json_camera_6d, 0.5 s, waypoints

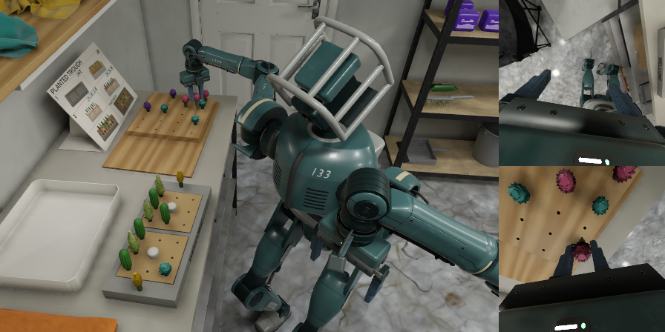R -218 -283 1569, -3 75 67, 82 -36 44, 31. L 170 198 702, -2 75 66, -70 -48 53, 110. Base. Camera 960, 2 -75 -66
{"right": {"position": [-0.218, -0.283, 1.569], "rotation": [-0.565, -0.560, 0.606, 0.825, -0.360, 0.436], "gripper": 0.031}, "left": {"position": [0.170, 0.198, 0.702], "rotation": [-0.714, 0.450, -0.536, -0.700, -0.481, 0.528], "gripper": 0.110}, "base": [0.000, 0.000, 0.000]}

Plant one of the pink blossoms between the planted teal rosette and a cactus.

{"right": {"position": [-0.227, -0.233, 1.462], "rotation": [-0.589, -0.543, 0.599, 0.808, -0.381, 0.449], "gripper": 0.000}, "left": {"position": [0.170, 0.197, 0.701], "rotation": [-0.714, 0.451, -0.536, -0.700, -0.481, 0.528], "gripper": 0.110}, "base": [0.000, 0.000, 0.000]}
